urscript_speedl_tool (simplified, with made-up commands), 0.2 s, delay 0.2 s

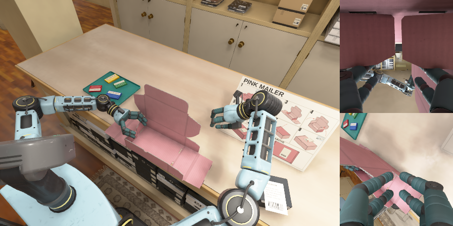R 196 575 462, -45 82 35, 88 46 5, 10, tips 19 -13 131, 19 13 131, -19 12 131, -19 -13 131. L -133 711 525, 83 23 -51, 53 -1 85, 70, tips 19 43 131, 19 -43 131, -19 -43 131, -19 42 131. Base. Camera 1701, 2 75 66, 100 -2 0

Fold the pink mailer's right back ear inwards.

right: speedl(in_tool([-0.036, 0.141, 0.222, 0.06, 0.09, 0.65]), a=5)
right: rq_move(233)
right: set_thumb([0.000, 0.000, 0.000])
right: set_index([0.000, 0.000, 0.000])
right: set_middle([0.000, 0.000, 0.000])
right: set_ring([0.000, 0.000, 0.000])
left: speedl(in_tool([0.000, 0.000, 0.000, 0.00, 0.00, 0.00]), a=5)
left: rq_move(82)
left: set_thumb([0.000, 0.000, 0.000])
left: set_index([0.000, 0.000, 0.000])
left: set_middle([0.000, 0.000, 0.000])
left: set_ring([0.000, 0.000, 0.000])
set_base([0.000, 0.000, 0.00])
